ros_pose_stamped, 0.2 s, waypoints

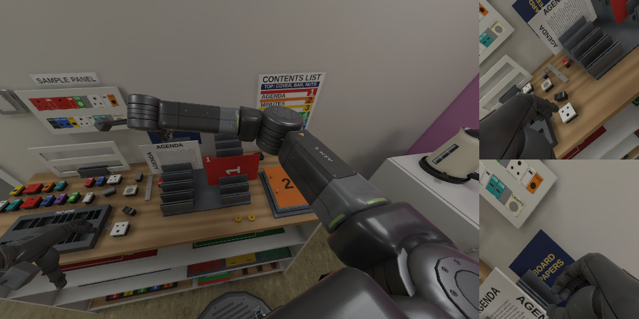R 617 10 264, 30 -7 -95, 95 -10 31, 13, tips 15 33 125, 21 61 125, 4 61 125, -13 61 122, -28 63 109. L 360 269 143, 0 0 -100, -94 34 0, 96, tips 15 12 123, 21 -106 124, 4 -106 125, -13 -107 122, -28 -104 102. Base. Camera 76 -32 581, 67 -31 -67, -41 -91 1
right_pose: {position: {x: 0.6175, y: 0.0096, z: 0.2637}, orientation: {x: 0.736, y: 0.659, z: 0.088, w: 0.129}}
right_gripper: {position: 0.0131}
right_thumb: {thumb_x: 0.0153, thumb_y: 0.0329, thumb_z: 0.1246}
right_index: {index_x: 0.0209, index_y: 0.0612, index_z: 0.1253}
right_middle: {middle_x: 0.0037, middle_y: 0.0608, middle_z: 0.1249}
right_ring: {ring_x: -0.0130, ring_y: 0.0611, ring_z: 0.1218}
right_little: {little_x: -0.0280, little_y: 0.0633, little_z: 0.1088}
left_pose: {position: {x: 0.3605, y: 0.2690, z: 0.1427}, orientation: {x: 0.574, y: -0.819, z: 0.000, w: 0.001}}
left_gripper: {position: 0.0960}
left_thumb: {thumb_x: 0.0151, thumb_y: 0.0120, thumb_z: 0.1231}
left_index: {index_x: 0.0211, index_y: -0.1057, index_z: 0.1242}
left_middle: {middle_x: 0.0040, middle_y: -0.1062, middle_z: 0.1253}
left_ring: {ring_x: -0.0125, ring_y: -0.1069, ring_z: 0.1215}
left_little: {little_x: -0.0281, little_y: -0.1044, little_z: 0.1022}
base: {forward: 0.0000, left: 0.0000, turn_left: 0.000}

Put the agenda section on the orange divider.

right_pose: {position: {x: 0.6165, y: 0.0087, z: 0.2634}, orientation: {x: 0.736, y: 0.659, z: 0.088, w: 0.128}}
right_gripper: {position: 0.0130}
right_thumb: {thumb_x: 0.0153, thumb_y: 0.0330, thumb_z: 0.1246}
right_index: {index_x: 0.0210, index_y: 0.0613, index_z: 0.1253}
right_middle: {middle_x: 0.0037, middle_y: 0.0603, middle_z: 0.1250}
right_ring: {ring_x: -0.0130, ring_y: 0.0612, ring_z: 0.1209}
left_pose: {position: {x: 0.3606, y: 0.2690, z: 0.1426}, orientation: {x: 0.574, y: -0.819, z: 0.000, w: 0.001}}
base: {forward: 0.0000, left: -0.0001, turn_left: 0.000}
